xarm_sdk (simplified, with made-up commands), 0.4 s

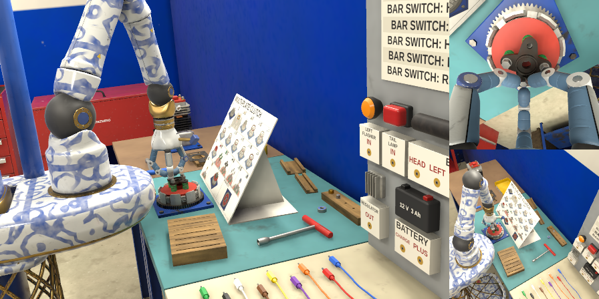R 299 203 882, -1 0 -100, -92 -40 1, 13, tips 0 -14 132, 13 7 133, -13 7 133. Base. Camera 104 -1188 1355, 24 93 -28, 96 -28 -9
arm.set_servo_cartesian([298.6, 202.7, 881.7, 179.7, 0.3, -66.5])
arm.set_gripper_position(79)
arm.move_thumb(0.0, -14.2, 132.1)
arm.move_index(12.8, 7.1, 132.6)
arm.move_middle(-12.9, 7.4, 132.8)
base.move(0.0, 0.0, 0.0)

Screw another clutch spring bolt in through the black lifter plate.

arm.set_servo_cartesian([298.3, 203.5, 881.5, 180.2, 0.4, -66.2])
arm.set_gripper_position(29)
arm.move_thumb(0.0, -9.2, 133.1)
arm.move_index(8.8, 5.1, 132.6)
arm.move_middle(-7.9, 4.4, 132.8)
base.move(0.1, 0.1, 0.0)
